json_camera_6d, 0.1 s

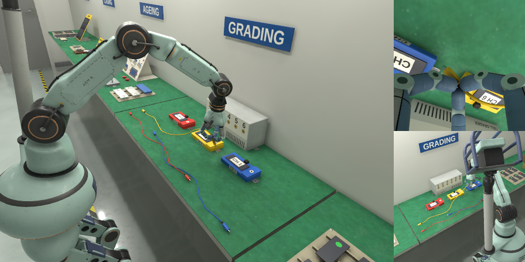R 68 34 1083, -8 82 57, -57 -50 65, 6, tips 0 -12 130, 9 4 131, -10 4 132. Base. Camera 686, 2 -86 -50
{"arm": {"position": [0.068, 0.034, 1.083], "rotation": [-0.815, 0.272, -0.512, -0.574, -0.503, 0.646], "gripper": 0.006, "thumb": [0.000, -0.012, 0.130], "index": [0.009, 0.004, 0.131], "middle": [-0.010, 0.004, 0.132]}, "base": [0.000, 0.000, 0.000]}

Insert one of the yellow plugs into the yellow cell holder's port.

{"arm": {"position": [0.074, 0.012, 1.116], "rotation": [-0.813, 0.274, -0.514, -0.523, -0.730, 0.440], "gripper": 0.000, "thumb": [0.000, -0.012, 0.130], "index": [0.004, 0.003, 0.128], "middle": [-0.004, 0.003, 0.128]}, "base": [0.000, 0.000, 0.000]}
